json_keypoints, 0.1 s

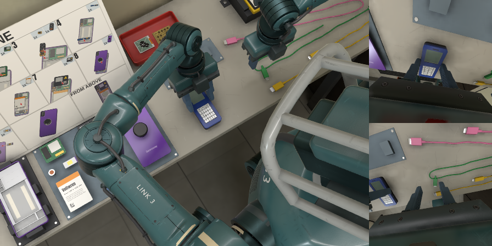R 336 -203 73, 0 0 -100, -22 -98 0, 43. L 371 -31 25, -34 6 -94, -20 -98 1, 49. Base. Camera 92 280 1059, 24 -22 -94, -68 -73 0
{"right": {"points": [335.2, -203.4, 193.2, 342.3, -172.7, 73.2, 328.7, -234.2, 73.2]}, "left": {"points": [411.9, -38.5, 138.0, 364.2, -65.2, 25.8, 377.7, 2.3, 25.1]}, "base": [0.0, 0.0, 0.000]}

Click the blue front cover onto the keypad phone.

{"right": {"points": [336.1, -203.6, 192.6, 343.0, -172.9, 72.6, 329.4, -234.4, 72.5]}, "left": {"points": [411.3, -38.2, 121.4, 364.7, -60.4, 9.1, 376.4, -1.9, 8.5]}, "base": [0.0, 0.1, 0.000]}
